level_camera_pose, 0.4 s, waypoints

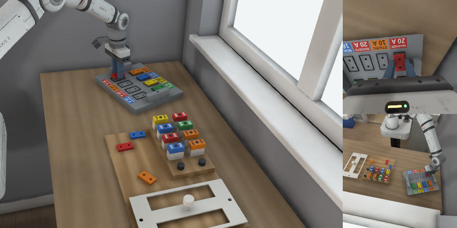R -163 727 1311, 1 100 1, -64 0 77, 27. Camera 776, 4 57 82, 100 -7 0
R459682578501600501436500577027

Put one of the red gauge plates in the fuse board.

R459684578501600501436500577024
